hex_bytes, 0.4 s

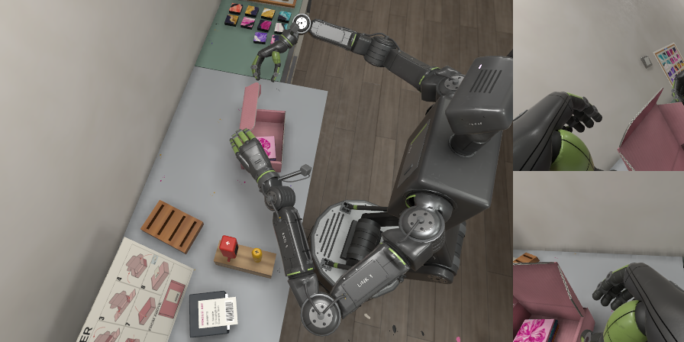R 22 996 851, -12 64 -76, -99 0 16, 41, tips 15 19 125, 21 75 125, 4 75 125, -13 75 121, -28 77 109. L -31 905 516, -26 69 68, 44 71 -55, 67, tips 15 -6 124, 21 -88 125, 4 -88 125, -13 -88 122, -27 -89 109. Base. Camera 2025, -1 90 43, 100 1 0

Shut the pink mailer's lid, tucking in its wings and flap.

82A8088297FA80D7F393F80080080080080080080080080080080080080080080074985195A83486E8834DB800800800800800800800800800800800800800800800800800800
